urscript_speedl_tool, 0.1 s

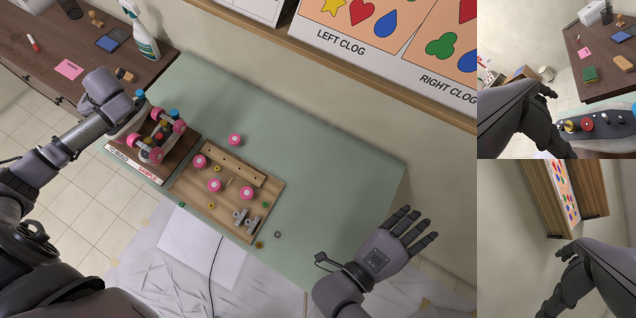R 369 570 44, 82 44 37, 18 -80 57, 96, tips 15 -12 123, 26 105 124, 5 106 125, -16 106 122, -40 102 103. L -440 682 428, 0 100 0, 97 0 -23, 71, tips 15 12 123, 26 -104 125, 5 -44 77, -11 -40 66, -27 -38 59. Base. Head 33 69. Camera 869, 0 93 36, 100 0 0

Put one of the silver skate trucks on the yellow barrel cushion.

speedl(in_tool([0.000, 0.000, 0.000, 0.00, 0.00, 0.00]), a=5) # right
rq_move(0) # right
set_thumb([0.000, 0.000, 0.000]) # right
set_index([0.000, 0.000, 0.000]) # right
set_middle([0.000, 0.000, 0.000]) # right
set_ring([0.000, 0.000, 0.000]) # right
set_little([0.000, 0.000, 0.000]) # right
speedl(in_tool([0.000, 0.000, 0.000, 0.00, 0.00, 0.00]), a=5) # left
rq_move(72) # left
set_thumb([-0.004, -0.045, 0.011]) # left
set_index([0.000, 0.000, 0.000]) # left
set_middle([0.000, 0.000, 0.000]) # left
set_ring([0.000, 0.000, 0.000]) # left
set_little([0.000, 0.000, 0.000]) # left
set_base([0.000, 0.000, 0.00])
set_head([0.00, 0.00])
